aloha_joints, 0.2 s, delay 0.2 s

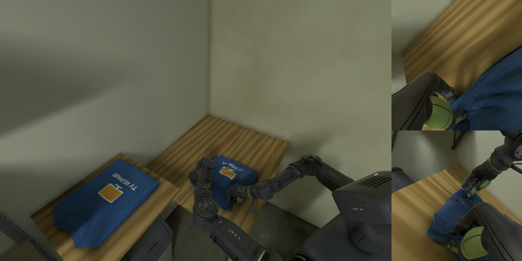R joints 75 20 -95 110 26 -64 73, 464 69 821, 18 10 -98, 83 51 21, 3, tips 15 32 125, 21 50 126, 3 51 125, -12 49 122, -28 49 109. L joints 87 19 -99 56 70 -68 66, 653 158 820, -20 -9 -98, -90 -38 22, 3, tips 16 -33 125, 22 -51 126, 6 -51 126, -12 -48 122, -27 -48 110. Torso joints 346. Base. Camera 37 497 1745, 70 -37 -60, -48 -88 -2
[1.514, 0.335, -1.721, 0.970, 1.230, -1.195, 1.148, 0.03, 0.016, -0.033, 0.125, 0.022, -0.051, 0.126, 0.006, -0.051, 0.126, -0.012, -0.048, 0.122, -0.027, -0.048, 0.110, 1.305, 0.352, -1.664, 1.918, 0.457, -1.124, 1.265, 0.03, 0.015, 0.032, 0.125, 0.021, 0.050, 0.126, 0.003, 0.051, 0.125, -0.012, 0.049, 0.122, -0.028, 0.049, 0.109, 0.346, 0.000, 0.000, 0.000]

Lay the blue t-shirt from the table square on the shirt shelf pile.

[1.562, 0.345, -1.724, 1.031, 1.208, -1.228, 1.195, 0.00, 0.019, -0.066, 0.111, 0.019, -0.032, 0.118, 0.005, -0.041, 0.121, -0.012, -0.047, 0.122, -0.027, -0.049, 0.110, 1.350, 0.372, -1.630, 1.953, 0.520, -1.150, 1.241, 0.00, 0.019, 0.068, 0.109, 0.019, 0.031, 0.117, 0.004, 0.042, 0.120, -0.012, 0.047, 0.121, -0.028, 0.050, 0.109, 0.347, 0.000, 0.000, 0.000]
